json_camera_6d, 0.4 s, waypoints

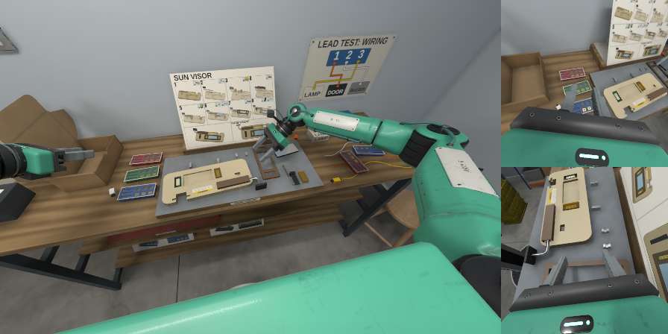R 36 -58 706, -69 64 34, -33 -70 64, 69. L -459 -38 466, 18 -19 96, 97 18 -15, 30. Base. Head -12 48. Camera 561, 0 -67 -74
{"right": {"position": [0.036, -0.058, 0.706], "rotation": [-0.649, -0.327, -0.687, -0.327, -0.695, 0.640], "gripper": 0.069}, "left": {"position": [-0.459, -0.038, 0.466], "rotation": [0.146, -0.965, -0.219, 0.973, 0.181, -0.145], "gripper": 0.030}, "base": [0.000, 0.000, 0.000], "head": [-0.205, 0.836]}

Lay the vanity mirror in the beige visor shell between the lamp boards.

{"right": {"position": [0.183, -0.110, 0.759], "rotation": [-0.586, -0.353, -0.730, -0.373, -0.682, 0.629], "gripper": 0.069}, "left": {"position": [-0.459, -0.038, 0.465], "rotation": [0.146, -0.965, -0.219, 0.973, 0.181, -0.145], "gripper": 0.030}, "base": [0.000, 0.000, 0.000], "head": [-0.205, 0.836]}
